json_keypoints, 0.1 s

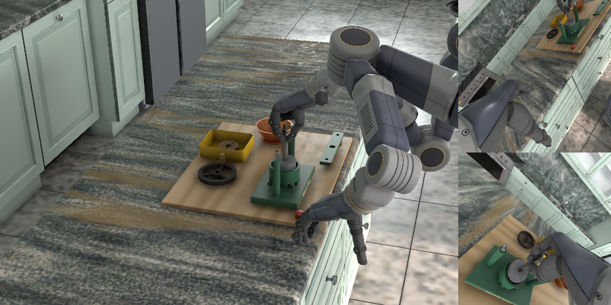R 497 -218 1045, 12 -6 -99, 97 -18 13, 4, tips 15 36 124, 23 51 125, 6 58 126, -10 43 56, -22 42 51. L 369 290 1084, 0 0 -100, -82 57 0, 96, tips 15 12 123, 21 -105 124, 4 -106 125, -13 -107 122, -28 -104 102. Base. Camera 384 1392 1865, 14 -87 -47, -99 -14 -3
{"right": {"points": [481.7, -211.2, 1163.5, 485.0, -215.7, 1043.0, 508.3, -220.1, 1046.2], "thumb": [14.9, 35.5, 124.1], "index": [23.3, 51.0, 125.1], "middle": [5.7, 57.8, 125.9], "ring": [-10.3, 42.7, 56.1], "little": [-21.9, 41.6, 50.9]}, "left": {"points": [368.8, 289.7, 1204.0, 321.1, 323.5, 1084.3, 416.1, 257.0, 1083.8], "thumb": [15.1, 12.3, 123.0], "index": [21.1, -105.3, 124.3], "middle": [4.0, -106.4, 125.0], "ring": [-12.5, -106.9, 121.6], "little": [-28.1, -104.4, 102.2]}, "base": [0.0, 0.0, 0.000]}

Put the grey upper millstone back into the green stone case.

{"right": {"points": [482.0, -211.9, 1158.8, 487.3, -216.7, 1038.6, 506.7, -220.4, 1041.3], "thumb": [15.0, 54.5, 117.1], "index": [21.7, 45.5, 122.9], "middle": [5.0, 44.8, 118.9], "ring": [-10.6, 42.2, 55.8], "little": [-21.2, 40.8, 51.6]}, "left": {"points": [369.0, 289.6, 1204.0, 321.4, 323.4, 1084.2, 416.4, 256.9, 1083.8], "thumb": [15.1, 12.0, 123.1], "index": [21.1, -105.7, 124.2]}, "base": [0.0, -0.1, 0.000]}
